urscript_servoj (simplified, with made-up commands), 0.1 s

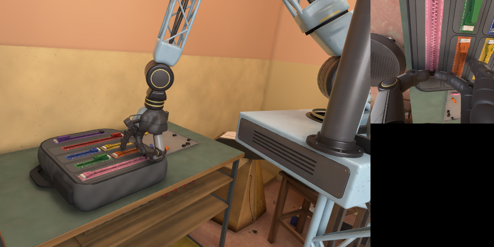R joints -47 36 2 128 -30 10 57, 427 389 816, 13 5 -99, 93 34 14, 9, tips 0 -18 159, 30 95 176, 0 14 162, -30 94 176. Torso joints 501. Base. Camera -307 629 1184, 85 -44 -30, -43 -90 9
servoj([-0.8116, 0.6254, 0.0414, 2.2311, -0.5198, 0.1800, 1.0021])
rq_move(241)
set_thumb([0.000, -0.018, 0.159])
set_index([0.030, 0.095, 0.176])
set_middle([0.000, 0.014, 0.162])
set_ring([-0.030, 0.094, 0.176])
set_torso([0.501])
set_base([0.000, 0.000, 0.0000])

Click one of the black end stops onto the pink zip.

servoj([-0.8094, 0.6198, 0.0442, 2.2322, -0.5190, 0.1835, 1.0008])
rq_move(240)
set_thumb([0.000, -0.019, 0.159])
set_middle([0.000, 0.015, 0.162])
set_base([0.000, 0.000, 0.0001])
